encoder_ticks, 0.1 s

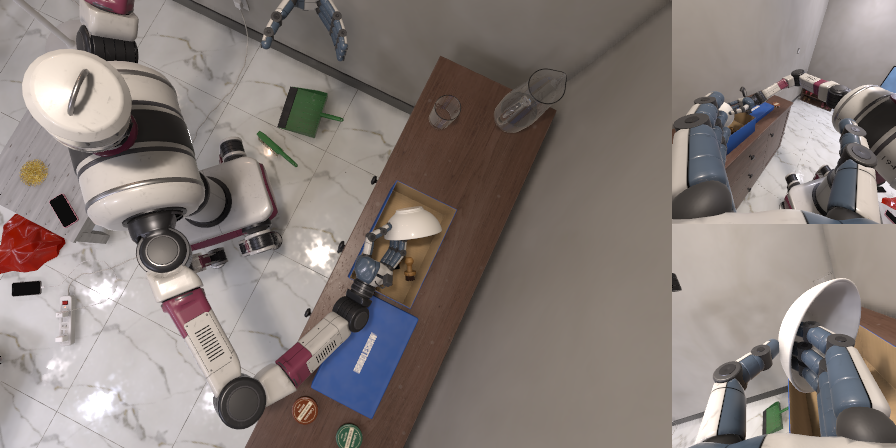R joints 80 85 83 104 37 -35 -29, 584 -342 1016, 71 71 3, 67 -65 -35, 0, tips 0 -12 144, 23 11 147, 0 4 145, -23 6 145. L joints 146 31 33 90 42 -79 -13, 500 53 1268, -34 -94 -7, -94 33 12, 126, tips 0 76 145, 23 -74 147, 0 -74 147, -23 -74 147. Torso joints 184. Camera 420 -374 1964, 4 10 -99, 95 -32 0
2955,3018,2988,3235,2464,1649,1718,0,0,-12,144,23,11,147,0,4,145,-23,6,145,3714,2404,2427,3076,2531,1149,1904,126,0,76,145,23,-74,147,0,-74,147,-23,-74,147,184

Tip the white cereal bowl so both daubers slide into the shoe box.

2933,3006,2979,3206,2525,1578,1692,0,0,8,134,23,-6,139,0,-5,141,-23,-4,141,3714,2405,2427,3077,2531,1149,1904,126,0,76,145,23,-74,147,0,-74,147,-23,-74,147,184
